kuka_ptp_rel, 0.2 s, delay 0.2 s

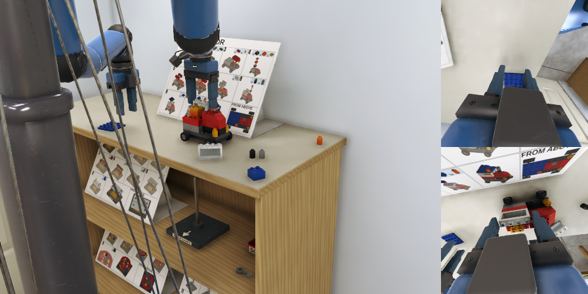R joints -43 30 63 0 -93 42, 471 150 111, 0 1 -100, 2 -100 -1, 73. L joints 30 -4 103 0 -99 -116, 365 381 71, 0 0 -100, -100 -7 0, 40. Torso joints 781. Base. Camera -445 -737 458, 69 62 -36, 66 -75 -3

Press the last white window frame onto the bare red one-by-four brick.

R: PTP_REL {A1 0.22, A2 -2.90, A3 8.78, A4 0.06, A5 -5.83, A6 -4.54}
R: GRIP(79.6)
L: PTP_REL {A1 -0.05, A2 -0.03, A3 0.07, A4 -0.02, A5 -0.02, A6 0.04}
